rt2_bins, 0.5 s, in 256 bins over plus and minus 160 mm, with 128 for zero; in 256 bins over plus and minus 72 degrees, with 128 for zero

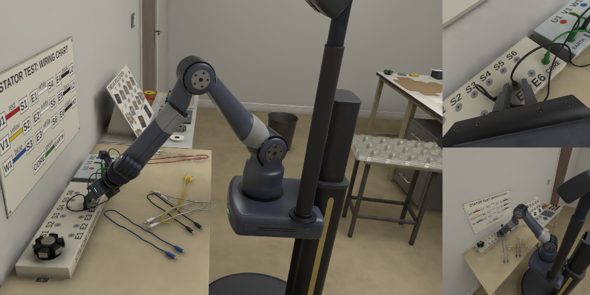R 635 88 64, 62 -33 -71, -46 -89 1, 25. Base. Camera 274 1225 794, -4 -91 -42, -100 2 7

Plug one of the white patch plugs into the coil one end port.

0 97 144 175 131 127 126 196 128 128 128
